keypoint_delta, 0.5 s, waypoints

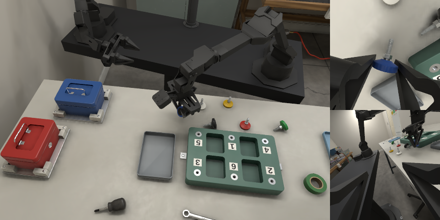R -114 627 785, 95 18 -27, -29 9 -95, 66. L 74 694 543, -3 100 -1, 50 0 -86, 36. Camera 748, 2 78 62, 100 -2 0

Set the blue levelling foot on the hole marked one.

R500500500 L516485539458498501531501495
